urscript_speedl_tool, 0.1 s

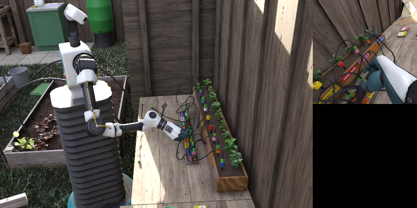R 121 971 1470, 78 53 34, 40 0 -92, 12, tips 15 27 124, 15 65 125, 6 43 73, -10 41 62, -22 40 57. Base. Camera 1066, -3 47 88, 100 6 0

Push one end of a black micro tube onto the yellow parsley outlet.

speedl(in_tool([0.026, -0.011, -0.193, -0.21, -0.01, 0.13]), a=5)
rq_move(222)
set_thumb([-0.004, 0.026, -0.001])
set_index([0.000, 0.000, 0.000])
set_middle([0.001, -0.004, 0.015])
set_ring([0.000, -0.002, 0.012])
set_little([0.000, 0.000, 0.000])
set_base([0.000, 0.000, 0.00])
